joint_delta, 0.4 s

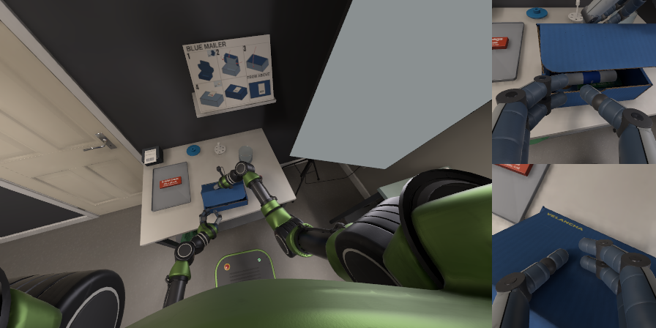R joints -19 8 81 53 -78 57, 536 60 171, 39 37 -84, 57 -82 -9, 12, tips 0 -15 145, 12 14 147, -12 14 147. L joints -6 -38 109 76 -42 17, 373 115 183, 86 -11 -51, -13 -99 0, 13, tips 0 15 145, 12 -15 147, -12 -15 147. Torso joints 841. Base. Camera 99 -12 1013, 54 -10 -84, -18 -98 0

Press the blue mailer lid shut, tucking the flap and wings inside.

R500499501500500500501t500500500i500500500m500500499 L444600546317335743499t500500500i500501500m500501500 B500500500
